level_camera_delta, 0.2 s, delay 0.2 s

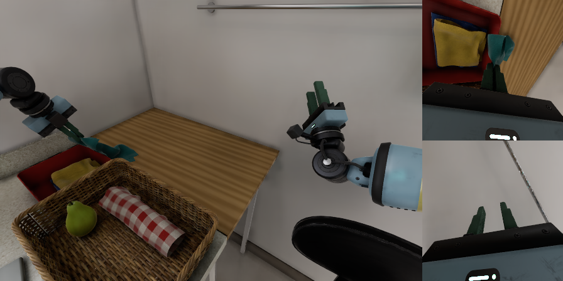R 279 180 490, 2 -53 85, -2 -85 -53, 33. L -429 333 501, 20 92 32, 52 -38 77, 3. Base. Head 10 35. Camera 1394, 0 57 82, 100 0 0

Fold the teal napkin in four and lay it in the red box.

R500500500 L471533459491501505498 B500500500 E500499
